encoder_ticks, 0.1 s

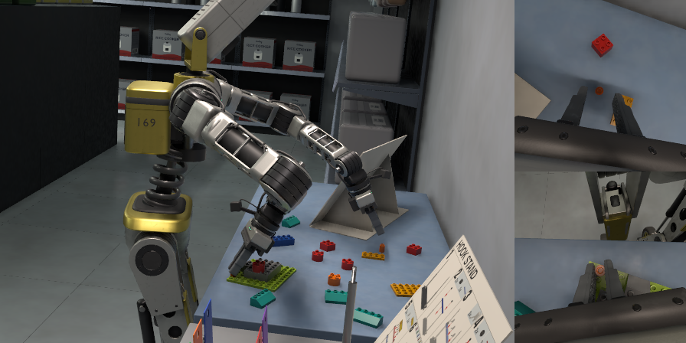R joints 66 45 -112 123 -97 75 -105, 168 -165 28, -50 -4 -87, -8 100 0, 14. L joints 72 24 -95 79 -132 58 62, 586 94 71, 50 -6 -86, -11 -99 0, 39. Torso joints 466. Base. Camera 90 -1806 675, 7 97 -23, 100 -5 7
2797,2565,774,3453,944,2904,848,14,2865,2327,969,2946,550,2705,2750,39,466,0,0,2048

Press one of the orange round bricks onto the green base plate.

2797,2565,775,3453,945,2904,848,26,2866,2327,969,2946,550,2706,2750,39,466,0,0,2048
